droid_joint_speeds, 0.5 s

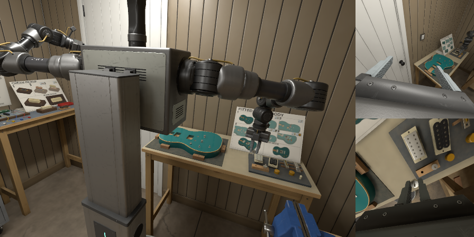R joints 76 67 -93 101 -75 -9 -42, 435 -481 972, 0 0 -100, -25 -97 0, 19. L joints 95 116 -57 113 -49 47 -106, 344 529 1436, 75 -59 -29, -66 -71 -25, 110. Torso joints 881. Base. Camera -499 -392 1422, 88 35 -33, 39 -92 6

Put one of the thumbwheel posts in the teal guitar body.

[0.25, -0.63, -0.33, -0.02, 0.07, 0.04, -0.86, 0.92, 0.01, 0.01, -0.01, 0.01, 0.01, 0.00, 0.00, 0.00, 0.003, 0.000, 0.000, 0.000]
